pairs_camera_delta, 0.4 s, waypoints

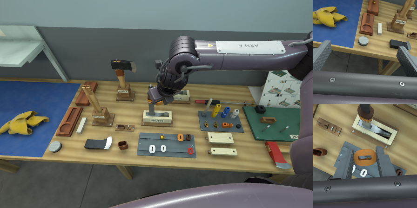R 10 -17 608, -19 29 94, 89 -36 29, 35. L -574 271 364, 4 -46 89, 99 -7 -8, 110. Base. Head -13 52. Camera 759, 0 -62 -79

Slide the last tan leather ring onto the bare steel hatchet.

R: position x=-21 y=-63 z=-10 rotation rx=+0.3 ry=+11.1 rz=+14.1 grip=-5 | L: position x=+0 y=+0 z=+0 rotation rx=+0.0 ry=+0.0 rz=+0.0 | base forward=+0 left=+0 turn_left=+0.0
